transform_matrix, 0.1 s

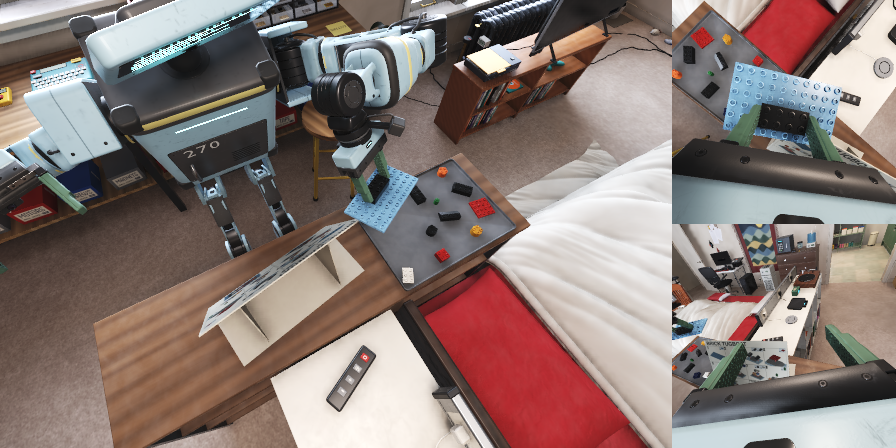R 387 -299 490, 86 39 -34, 42 -91 2, 110. L 473 245 356, 41 22 -88, 47 -88 0, 62. Base. Camera 775 -24 896, -42 24 -87, 48 88 1
right matrix: 0.301 0.421 0.855 0.387 0.164 -0.907 0.389 -0.299 0.939 0.023 -0.342 0.490; gripper: 0.110
left matrix: 0.779 0.470 0.414 0.473 0.413 -0.883 0.223 0.245 0.471 -0.003 -0.882 0.356; gripper: 0.062
base: 0.000 0.000 0.000

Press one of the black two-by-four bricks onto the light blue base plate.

right matrix: 0.302 0.420 0.856 0.387 0.164 -0.907 0.388 -0.299 0.939 0.023 -0.343 0.490
left matrix: 0.718 0.595 0.362 0.473 0.526 -0.804 0.277 0.307 0.456 -0.008 -0.890 0.356; gripper: 0.053
